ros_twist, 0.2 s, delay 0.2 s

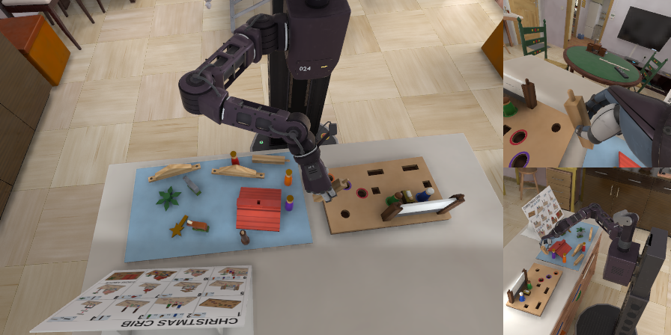R 539 -27 913, -1 41 -91, 100 4 0, 17, tips 13 25 104, 20 55 105, 5 54 105, -8 34 48, -18 34 43. Base. Camera 832 -206 1597, -48 -3 -87, 6 100 -7

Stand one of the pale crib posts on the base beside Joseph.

twist: {linear: {x: -0.059, y: 0.223, z: -0.006}, angular: {x: 0.70, y: 0.04, z: 0.05}}
gripper: {position: 0.002}
thumb: {thumb_x: 0.000, thumb_y: 0.000, thumb_z: 0.000}
index: {index_x: 0.000, index_y: 0.000, index_z: 0.000}
middle: {middle_x: 0.000, middle_y: 0.000, middle_z: 0.000}
ring: {ring_x: 0.000, ring_y: 0.000, ring_z: 0.000}
little: {little_x: 0.000, little_y: 0.000, little_z: 0.000}
cmd_vel: {linear: {x: 0.000, y: 0.000}, angular: {z: 0.00}}
